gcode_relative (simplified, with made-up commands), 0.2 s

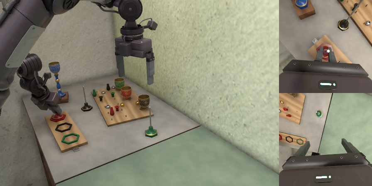R 526 -263 1111, 0 0 -100, 0 -100 0, 110. L 482 188 871, 48 20 -86, 39 -92 0, 16. Base. Camera -41 -788 1406, 68 61 -42, 65 -76 -6

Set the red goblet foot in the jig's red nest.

T2 G91 G1 X0.0 Y0.0 Z0.0 A0.0 B0.0 C0.0 S30.8
